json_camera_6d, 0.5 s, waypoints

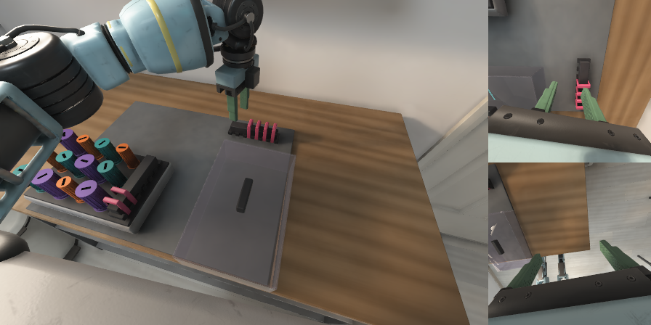R 330 -21 194, 0 61 79, 98 16 -12, 110. L -13 -135 510, -1 63 78, 47 -69 56, 46. Base. Head 11 52. Camera 1224, 0 -61 -79
{"right": {"position": [0.330, -0.021, 0.194], "rotation": [0.199, -0.773, 0.602, 0.980, 0.156, -0.123], "gripper": 0.110}, "left": {"position": [-0.013, -0.135, 0.510], "rotation": [-0.885, -0.366, 0.288, 0.466, -0.688, 0.556], "gripper": 0.046}, "base": [0.000, 0.000, 0.000], "head": [0.200, 0.909]}

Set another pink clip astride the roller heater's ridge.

{"right": {"position": [0.330, -0.021, 0.194], "rotation": [0.199, -0.773, 0.602, 0.980, 0.157, -0.122], "gripper": 0.110}, "left": {"position": [0.016, -0.145, 0.546], "rotation": [-0.961, -0.221, 0.166, 0.276, -0.757, 0.592], "gripper": 0.046}, "base": [0.000, 0.000, 0.000], "head": [0.186, 0.906]}
